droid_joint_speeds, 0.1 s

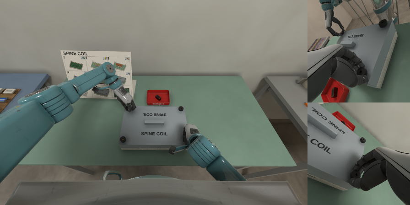R joints -6 23 -40 131 -19 -88 55, 308 -151 103, 0 0 -100, 98 -21 0, 20, tips 15 28 124, 24 62 125, 6 63 125. L joints 64 15 -73 37 102 -85 -110, 485 145 102, 0 0 -100, 56 83 0, 19, tips 15 -29 124, 24 -64 126, 6 -63 125. Torso joints 460. Base. Head 0 53. Camera 102 0 668, 60 0 -80, 0 -100 0

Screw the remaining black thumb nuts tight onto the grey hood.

[0.03, 0.13, 0.00, 0.03, 0.18, 0.13, -0.14, 0.82, -0.019, -0.050, 0.011, 0.008, 0.032, 0.010, 0.011, 0.031, 0.012, -0.05, 0.10, 0.04, 0.18, 0.00, 0.11, 0.21, 0.93, 0.006, 0.051, 0.010, 0.010, -0.039, 0.010, 0.000, -0.021, 0.011, 0.000, 0.000, 0.000, 0.00, 0.00, 0.00]
